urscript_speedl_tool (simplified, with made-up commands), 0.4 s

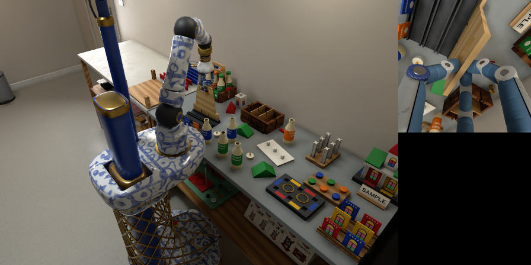R 7 741 1405, 0 100 0, 70 0 71, 6, tips 0 -15 146, 9 6 145, -5 5 146. Base. Camera 947, -2 60 80, 100 4 0

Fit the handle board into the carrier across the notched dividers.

speedl(in_tool([0.000, 0.000, -0.018, 0.00, 0.00, 0.00]), a=5)
rq_move(255)
set_thumb([0.000, 0.010, -0.005])
set_index([-0.013, -0.009, -0.010])
set_middle([0.009, -0.011, -0.006])
set_base([0.000, 0.000, 0.000])
